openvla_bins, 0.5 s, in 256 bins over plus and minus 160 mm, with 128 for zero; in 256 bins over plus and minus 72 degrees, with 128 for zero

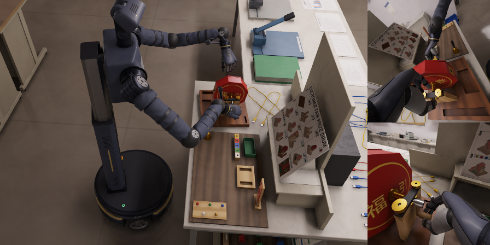R 275 -55 2040, -3 24 97, 100 0 3, 13, tips 15 32 124, 24 60 125, 7 61 125, -10 43 56, -22 42 51. L 243 -297 2094, -2 69 72, -36 -68 64, 17, tips 15 -24 124, 15 -69 125, 6 -44 74, -10 -40 65, -21 -39 59. Base. Camera 1535, 2 -69 -73

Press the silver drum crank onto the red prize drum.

128 129 129 128 128 128 50 127 114 132 129 135 129 128 138 131 128 128 128 128 128 128 128 128 128 128 128 128 45 128 128 128 128 128 128 128 128 128 128 128 128 128 128 128 128 128 128
